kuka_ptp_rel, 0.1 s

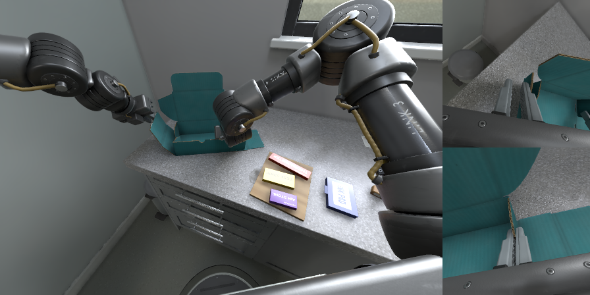R joints 117 6 -123 114 -69 -35 20, 614 -105 40, 78 -4 -62, -4 -100 0, 2. L joints 127 32 -121 108 -48 -7 -9, 636 181 117, 60 -21 -77, -1 -96 26, 15. Torso joints 635. Base. Head -8 44. Camera 130 -12 425, 71 -10 -69, -14 -99 0

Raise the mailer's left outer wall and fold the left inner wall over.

R: PTP_REL {A1 0.01, A2 0.08, A3 0.00, A4 0.04, A5 0.04, A6 -0.03, A7 -0.05}
R: GRIP(0.0)
L: PTP_REL {A1 1.03, A2 -2.77, A3 -1.05, A4 -0.46, A5 -0.81, A6 -0.48, A7 0.97}
L: GRIP(39.9)
